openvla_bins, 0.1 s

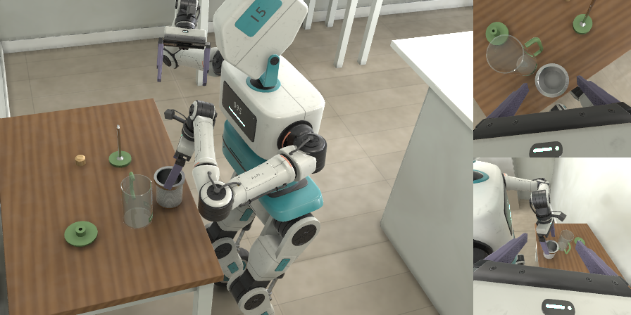R -168 -242 1839, -3 96 -29, -99 -7 -13, 128. L -198 40 1870, -39 66 65, 14 -65 75, 128. Base. Camera 2244, 8 -74 -66

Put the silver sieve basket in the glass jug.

128 128 128 128 128 128 255 125 133 133 128 128 128 255 128 128 128
